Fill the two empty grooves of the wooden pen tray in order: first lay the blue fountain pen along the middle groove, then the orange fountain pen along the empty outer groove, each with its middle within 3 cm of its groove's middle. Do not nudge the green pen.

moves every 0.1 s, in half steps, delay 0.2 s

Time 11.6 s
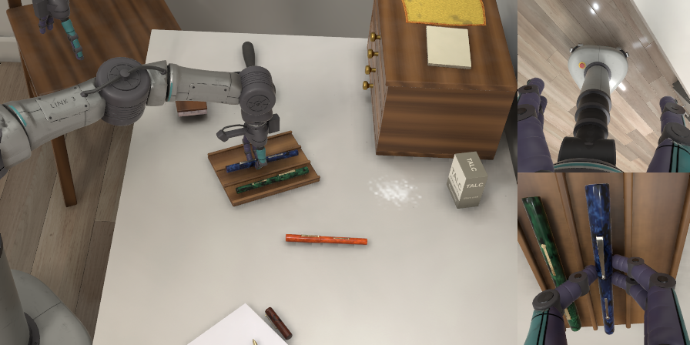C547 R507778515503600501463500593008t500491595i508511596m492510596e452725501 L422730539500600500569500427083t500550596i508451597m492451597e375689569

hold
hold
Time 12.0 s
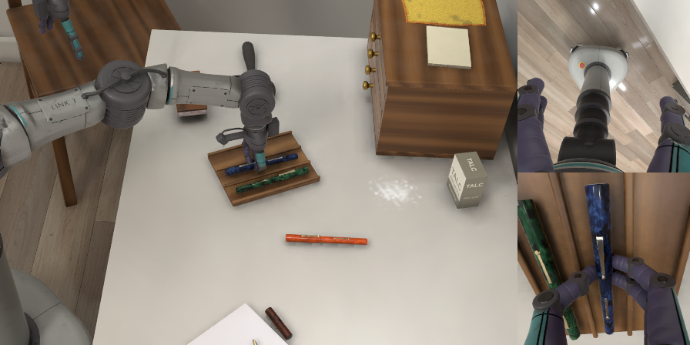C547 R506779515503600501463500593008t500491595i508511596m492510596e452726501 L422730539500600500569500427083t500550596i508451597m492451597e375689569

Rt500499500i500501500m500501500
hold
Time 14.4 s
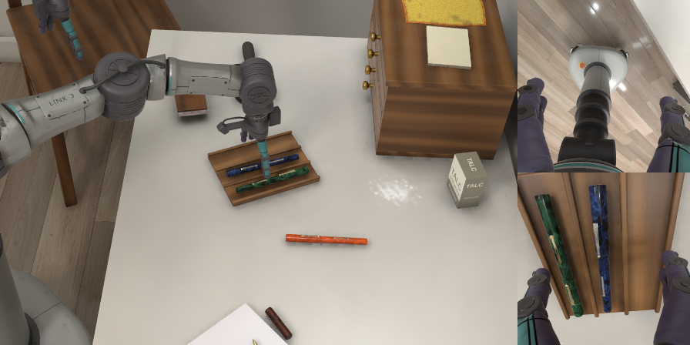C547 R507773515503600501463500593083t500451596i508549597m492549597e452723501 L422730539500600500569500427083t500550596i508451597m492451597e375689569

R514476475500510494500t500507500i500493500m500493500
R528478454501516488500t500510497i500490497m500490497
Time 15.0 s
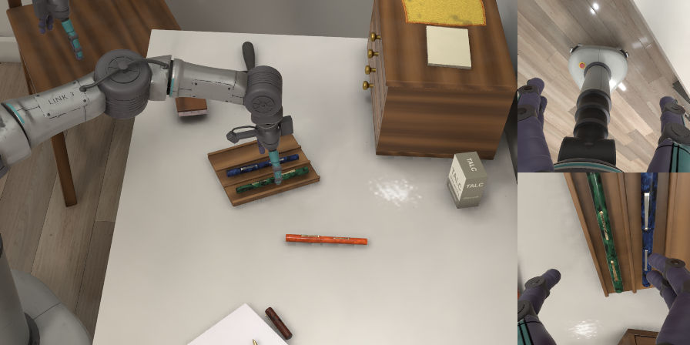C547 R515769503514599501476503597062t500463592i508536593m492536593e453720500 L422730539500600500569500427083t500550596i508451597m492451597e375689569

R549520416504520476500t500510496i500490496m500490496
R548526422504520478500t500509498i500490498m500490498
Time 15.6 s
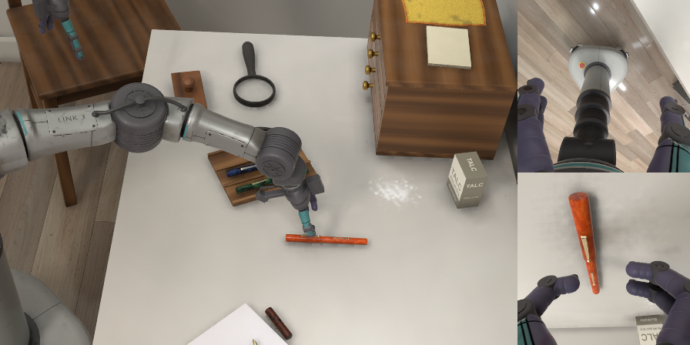C547 R531776478538592499499501600030t500479584i508520585m492520585e460725487 L422730539500600500569500427083t500550596i508451597m492451597e375689569

Rt500499500i500499500m500499500
Rt500499500i500500501m500500501
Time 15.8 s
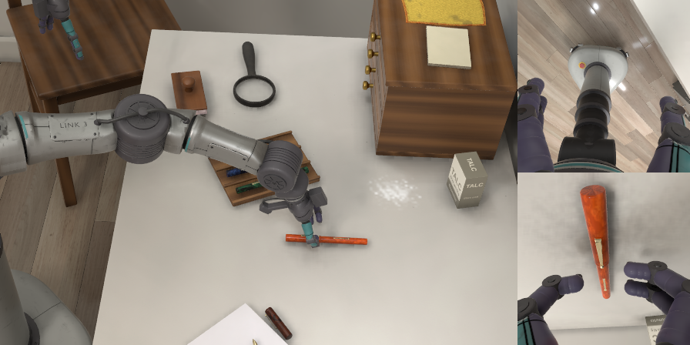C547 R533779476541591499502500600028t500480584i508519584m492519584e461728483 L422730539500600500569500427083t500550596i508451597m492451597e375689569

Rt500504499i500497500m500497500
R498500500t500503500i500499500m500499500
R498510500
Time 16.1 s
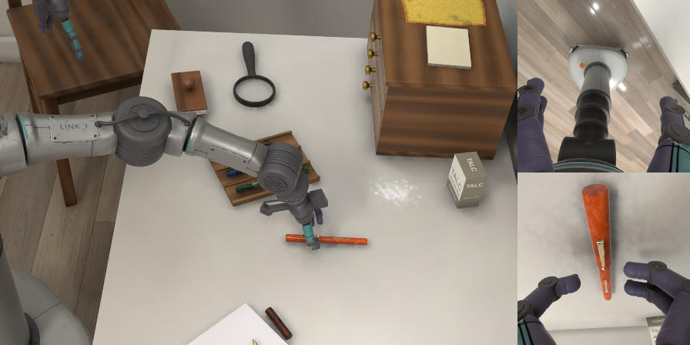C547 R533779476541591499502500600029t500478584i508519585m492519585e461728482 L422730539500600500569500427083t500550596i508451597m492451597e375689569

R498520500500502500500t500504499i500497499m500497499
R500522500t500501500i500501500m500499500
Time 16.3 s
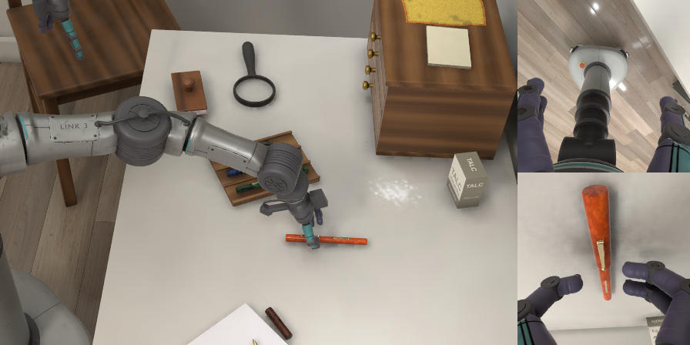C547 R533779476540591499502500600026t500481584i508517585m492518585e461728483 L422730539500600500569500427083t500550596i508451597m492451597e375689569

R500520500i500501500m500501500
R500512498t500499501
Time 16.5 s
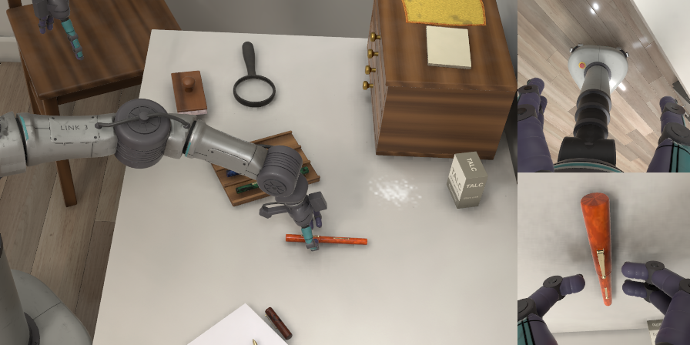C547 R532781476540591499502500600024t500482584i508517584m492517585e461730482 L422730539500600500569500427083t500550596i508451597m492451597e375689569

Rm500501500
Ri500500501
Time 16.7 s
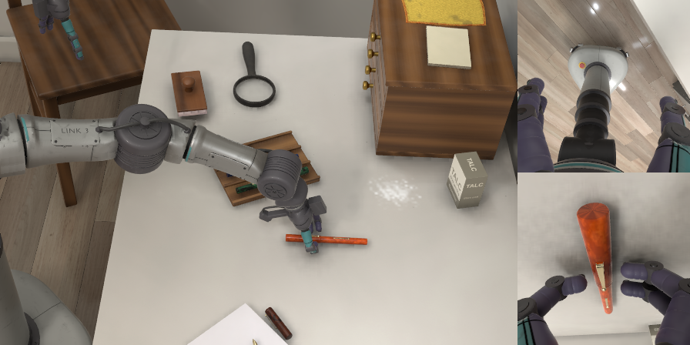C547 R533784476541591499502500600023t500483584i508517584m492517584e461731481 L422730539500600500569500427083t500550596i508451597m492451597e375689569

hold
Rt500502500i500499501m500499500
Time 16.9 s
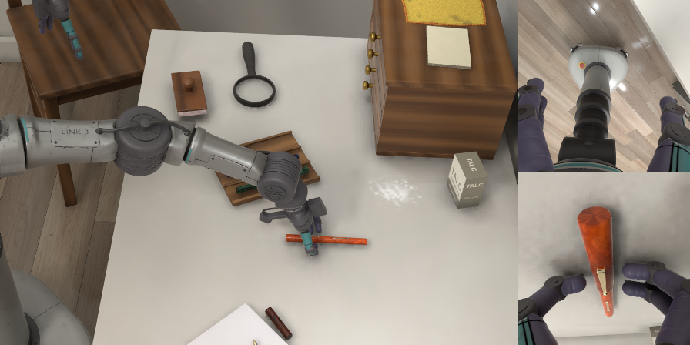C547 R533784475540591499503500600024t500482584i508518584m492518585e461732480 L422730539500600500569500428083t500550596i508451597m492451597e375689569

Rt500505500i500496501m500495500
hold
Rt500504500i500496501m500495500
Ri500496501m500495500
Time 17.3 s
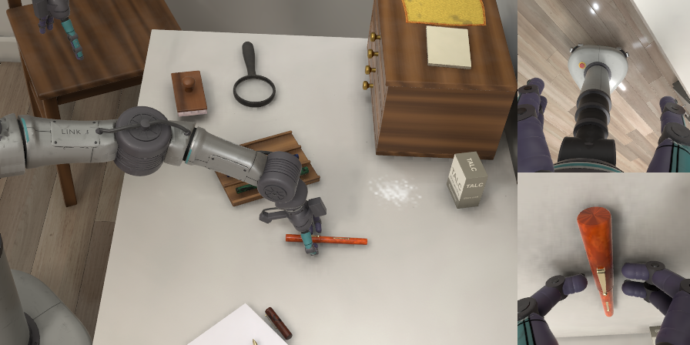C547 R533784475540591499503500600022t500484584i508517584m492517585e461732480 L422730539500600500569500427083t500550596i508451597m492451597e375689569

Rt500502500i500496501m500495500
Rt500502500i500496501m500495500
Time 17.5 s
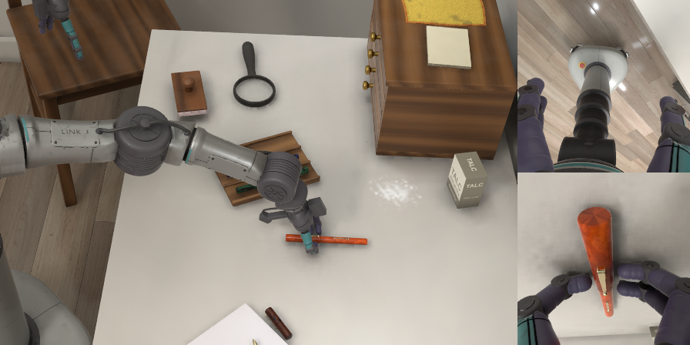C547 R533784475540591499503500600016t500487584i508514584m492513585e461732480 L422730539500600500569500427083t500550596i508451597m492451597e375689569

R500502500t500503499i500496500m500495500
Rt500499499i500496500m500501500
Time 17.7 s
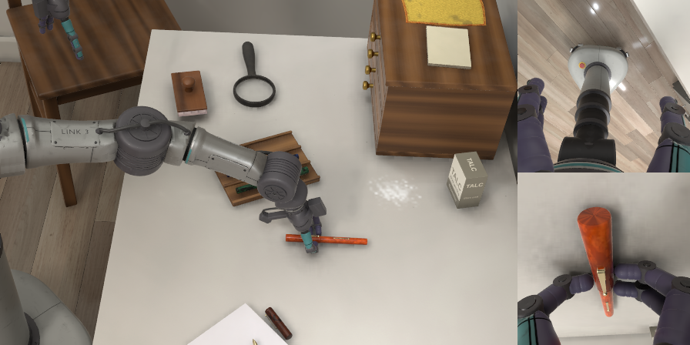C547 R533784476540591499503500600012t500488584i508512584m492511585e461732480 L422730539500600500569500427083t500550596i508451597m492451597e375689569

Rt500500499i500500501m500499499
Rt500503498i500499500m500497498
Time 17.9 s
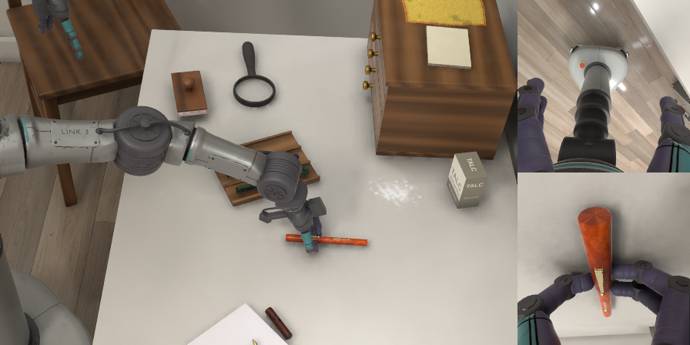C547 R533784476540591499503500600010t500488585i508510584m492509585e461732480 L422730539500600500569500427083t500550596i508451597m492451597e375689569

Rt500506497i500498499m500495498
R500498500t500506497i500496499m500495498
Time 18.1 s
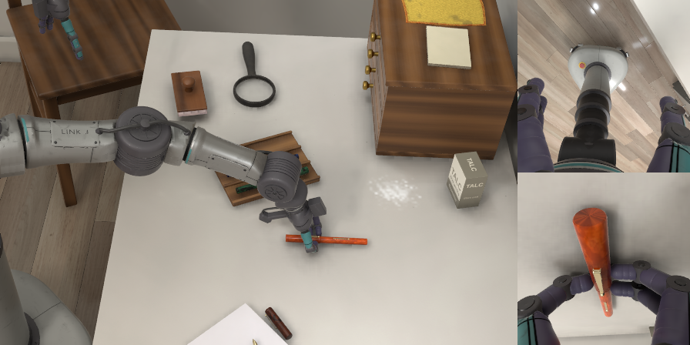C547 R533784476540591499503500600011t500487584i508510584m492509585e461732480 L422730539500600500569500427083t500550596i508451597m492451597e375689569

R500482500i500496499
R496464504500498500500
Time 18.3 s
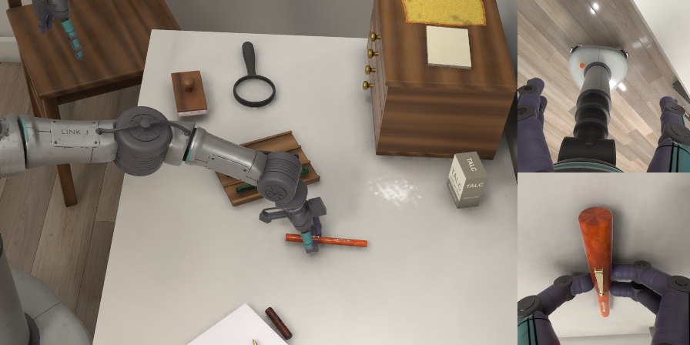C547 R533784476540591499503500600009t500488584i508510584m492509584e461732480 L422730539500600500569500427083t500550596i508451597m492451597e375689569

R484448525498490500500t500504498i500497499
R470444551498484500500
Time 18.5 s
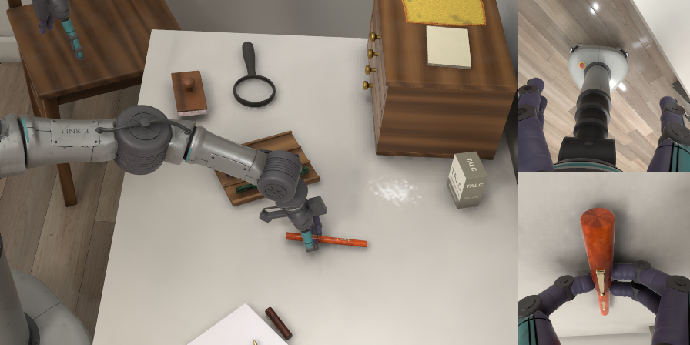C547 R533783476540592499503500600009t500489584i508509584m492509585e461731481 L422730539500600500569500427083t500550596i508451597m492451597e375689569

R456454572500480500500
R449470584500480502500
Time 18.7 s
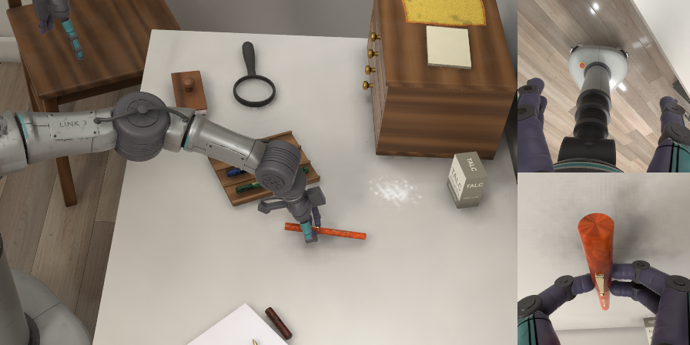C547 R531777478540592500499500600009t500489584i508509584m492509585e460726487 L422730539500600500569500427083t500550596i508451597m492451597e375689569

R445482589500480502500
R443488591500480500500
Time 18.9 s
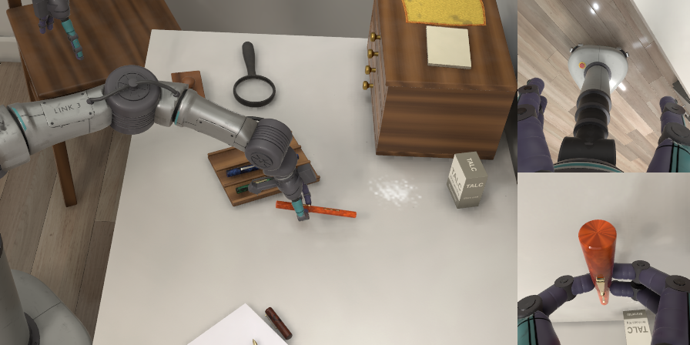C547 R526772486540592503492500600009t500489584i508509584m492509585e456721496 L422730539500600500569500428083t500550596i508451597m492451597e375689569

R443494591502480500500
R445500589502480500500
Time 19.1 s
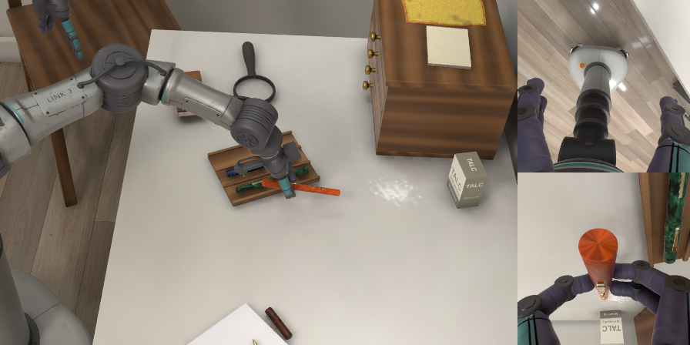C547 R520770496539592506484501599009t500489584i508509584m492509585e450718504 L422730539500600500569500427083t500550596i508451597m492451597e375689569

R447508587502480500500
R450516580500480500500
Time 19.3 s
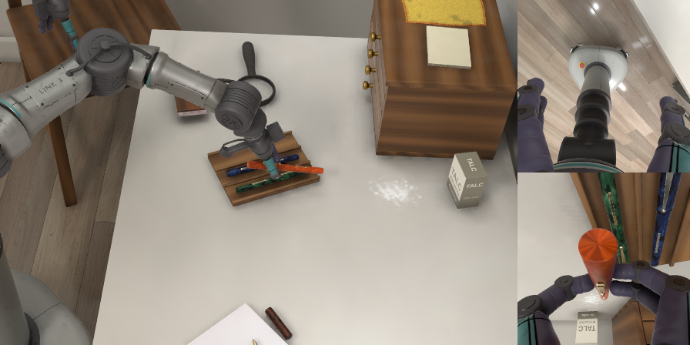C547 R513769506539592509476500597009t500489584i508509584m492509585e444716510 L422730539500600500569500427083t500550596i508451597m492451597e375689569

R463522559500484500500e471500518
R479522536500490500500e488492505
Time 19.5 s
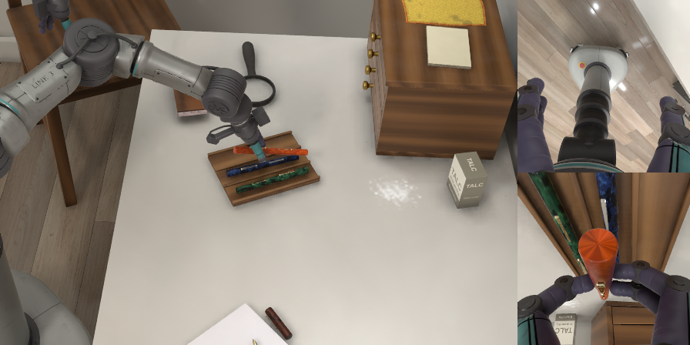C547 R507770516538592513469500595009t500489584i508509584m492509585e438716514 L422730539500600500569500427083t500550596i508451597m492451597e375689569

R491514515
R498504504500498500500
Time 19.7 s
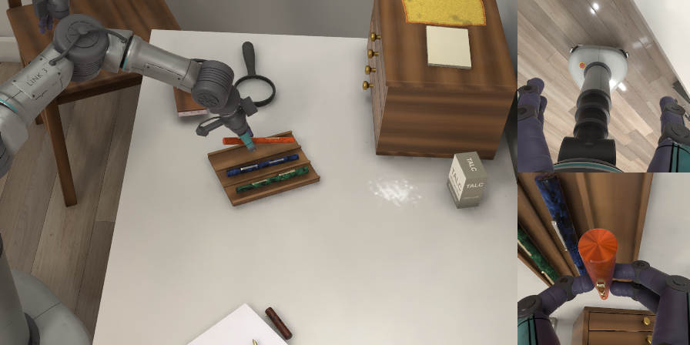C547 R503773523537592515463500593009t500489584i508509584m492509585e434716517 L422730539500600500569500427083t500550596i508451597m492451597e375689569

R500500500
hold
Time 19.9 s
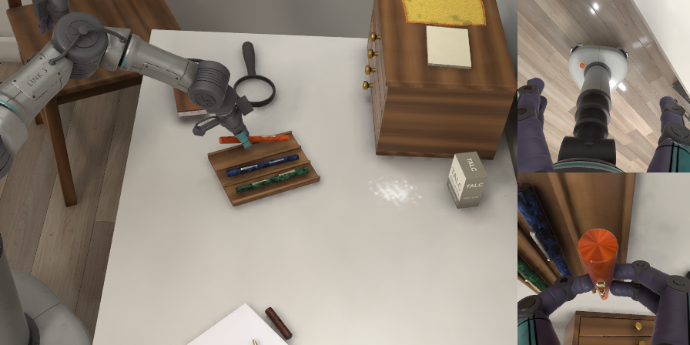C547 R502774525537592516461500592009t500489584i508509584m492509585e434716517 L422730539500600500569500427083t500550596i508451597m492451597e375689569

Rt500503499i500497498m500495497
R500504500502498496500
